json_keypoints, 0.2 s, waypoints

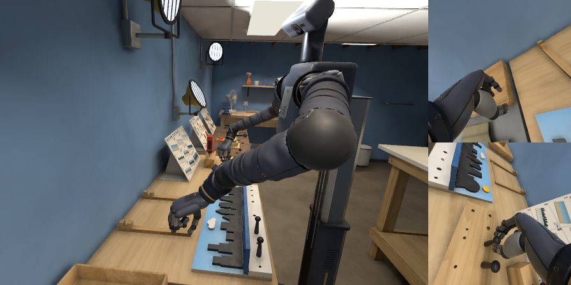R 347 -527 102, 0 0 -100, 54 84 0, 16, tips 15 30 125, 24 60 126, 6 61 126, -10 41 66, -22 39 59. L 442 317 183, 11 2 -99, -98 -18 -11, 19, tips 15 -23 124, 16 -70 125, 6 -43 74, -10 -40 66, -22 -39 60. Base. Camera 310 877 614, 8 -96 -27, -100 -9 4
{"right": {"points": [347.4, -526.3, 221.8, 337.8, -541.6, 101.8, 357.1, -511.4, 101.8], "thumb": [14.8, 29.5, 124.9], "index": [23.8, 59.9, 125.8], "middle": [6.1, 60.8, 125.6], "ring": [-9.8, 40.6, 65.8], "little": [-21.5, 38.9, 59.4]}, "left": {"points": [429.0, 315.2, 302.3, 423.4, 313.9, 180.9, 461.5, 320.8, 185.3], "thumb": [15.3, -22.6, 123.9], "index": [15.6, -70.1, 125.4], "middle": [5.8, -43.2, 74.0], "ring": [-9.6, -39.9, 65.7], "little": [-21.6, -39.0, 59.9]}, "base": [0.0, 0.0, 0.000]}

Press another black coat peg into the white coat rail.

{"right": {"points": [347.5, -526.4, 221.7, 342.2, -535.0, 101.7, 353.0, -518.1, 101.7], "thumb": [16.8, 44.6, 120.9], "index": [22.8, 53.5, 123.2], "middle": [6.1, 54.0, 122.7], "ring": [-9.8, 40.6, 63.1], "little": [-20.5, 38.9, 56.5]}, "left": {"points": [429.0, 315.1, 302.4, 423.4, 313.8, 181.0, 461.6, 320.7, 185.4], "thumb": [15.3, -22.0, 123.9], "index": [15.5, -70.0, 125.4], "middle": [5.7, -43.3, 74.1], "ring": [-9.6, -40.0, 65.3], "little": [-21.4, -39.1, 59.9]}, "base": [0.1, 0.0, 0.000]}
